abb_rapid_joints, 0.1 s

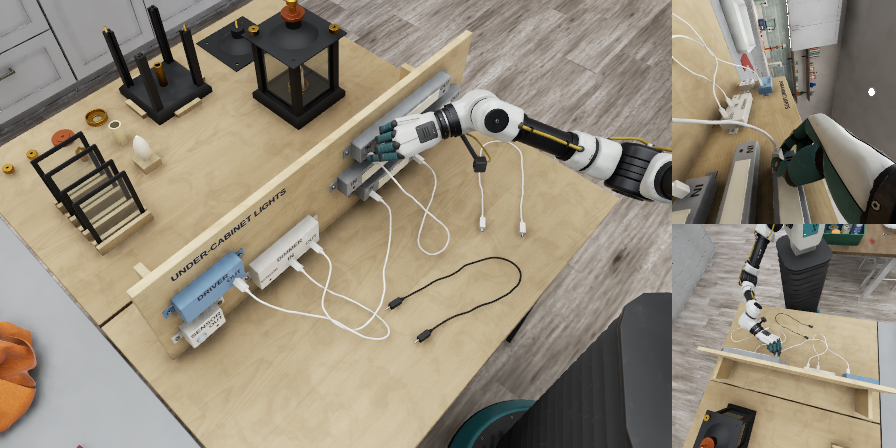R joints 15 44 96 80 -41 -77, 593 -379 209, 78 -6 -62, 40 82 41, 0, tips 20 37 123, 16 57 126, 7 45 63, -10 43 56, -22 42 51. Torso joints 428. Base. Camera 496 376 1058, 13 -55 -82, -97 -23 0
MoveAbsJ [15.2,44.2,96.3,80.2,-40.7,-76.8], vmax, fine, tool0;
g_MoveTo 0.0;
Set_thumb [20.1,36.8,123.0];
Set_index [16.0,57.2,125.8];
Set_middle [6.8,44.6,62.6];
Set_ring [-10.0,43.4,56.2];
Set_little [-21.6,41.7,51.1];
Set_torso [427.8];
Set_base [0.0,0.0,0.0];

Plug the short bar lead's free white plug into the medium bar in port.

MoveAbsJ [16.1,44.0,94.4,80.9,-40.8,-78.5], vmax, fine, tool0;
g_MoveTo 0.2;
Set_thumb [20.1,69.6,106.1];
Set_index [23.9,20.0,103.8];
Set_middle [6.8,44.7,62.6];
Set_ring [-10.1,43.5,55.9];
Set_little [-21.2,41.7,51.3];
Set_base [-0.1,0.1,0.0];
